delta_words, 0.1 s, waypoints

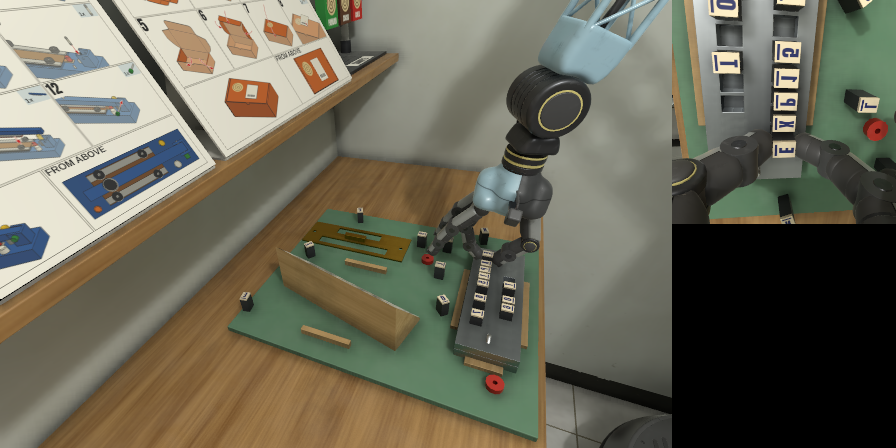R 248 437 521, -11 99 4, -90 -12 41, 13, tips 0 -20 176, 30 95 176, 0 17 178, -30 95 176. Camera 511, -4 56 83, 100 8 0

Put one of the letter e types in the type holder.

R down 6 close 13t500507498i500500500m500489496r500500500
